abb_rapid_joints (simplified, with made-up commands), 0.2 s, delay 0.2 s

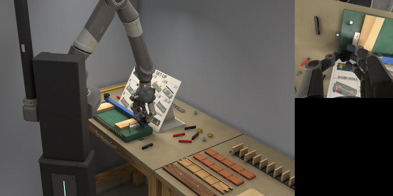R joints 62 26 7 137 -14 21 -104, 264 -298 99, 0 0 -100, 62 78 0, 30, tips 0 -25 175, 30 16 176, 0 28 178, -30 17 175. Torso joints 880. Base. Camera -1614 -621 1053, 90 15 -40, 17 -99 0
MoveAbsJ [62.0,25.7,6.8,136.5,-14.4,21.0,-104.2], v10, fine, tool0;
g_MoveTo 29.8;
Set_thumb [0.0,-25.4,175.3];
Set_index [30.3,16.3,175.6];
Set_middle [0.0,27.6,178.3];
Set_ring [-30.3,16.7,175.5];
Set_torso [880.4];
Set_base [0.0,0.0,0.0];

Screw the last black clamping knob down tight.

MoveAbsJ [49.6,25.7,-6.3,136.7,4.5,20.6,-71.7], v300, fine, tool0;
g_MoveTo 15.4;
Set_thumb [0.0,-19.6,173.3];
Set_index [30.3,20.9,177.0];
Set_middle [0.0,19.1,176.3];
Set_ring [-30.3,21.2,176.9];
Set_base [-0.1,0.0,0.0];
